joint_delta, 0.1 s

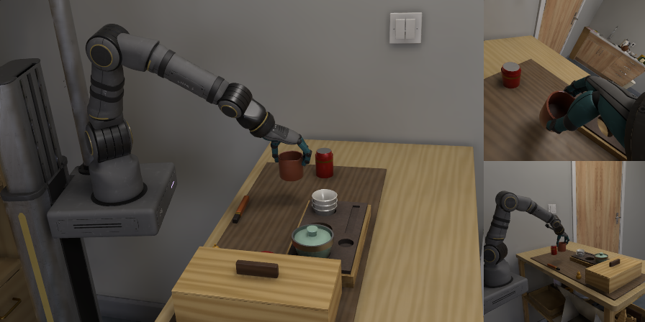R joints 58 14 46 112 21 24 -17, 522 -50 131, 5 31 -95, 99 -17 0, 53, tips 12 6 105, 18 71 105, 3 72 105. Torso joints 515. Base. Camera 576 -1406 767, -12 90 -42, 99 9 -8

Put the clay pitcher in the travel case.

R469541416416434525576486t501521498i499487499m500493499 B500500500
